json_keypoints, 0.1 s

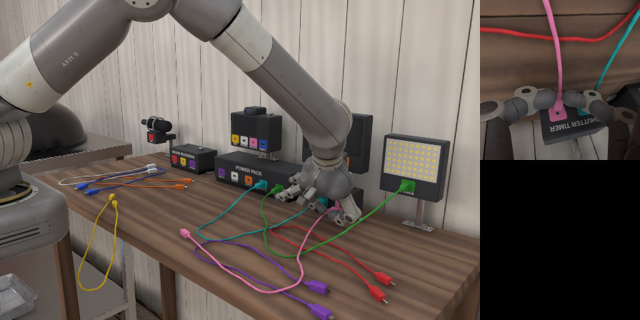R 654 -325 30, 45 22 -86, -2 97 24, 6, tips 0 -17 157, 30 122 159, 0 13 160, -30 127 155. Base. Camera -116 -783 392, 70 67 -25, 69 -72 0
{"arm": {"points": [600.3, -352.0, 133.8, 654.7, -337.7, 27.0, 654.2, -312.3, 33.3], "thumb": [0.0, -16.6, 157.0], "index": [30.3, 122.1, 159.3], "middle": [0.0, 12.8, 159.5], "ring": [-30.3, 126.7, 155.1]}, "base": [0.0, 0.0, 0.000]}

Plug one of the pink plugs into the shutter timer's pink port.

{"arm": {"points": [608.7, -351.8, 134.3, 663.2, -334.5, 28.4, 662.8, -315.1, 33.2], "thumb": [0.0, -5.5, 150.7], "index": [30.3, 125.9, 155.2], "middle": [0.0, -6.1, 148.4], "ring": [-30.3, 126.6, 155.2]}}
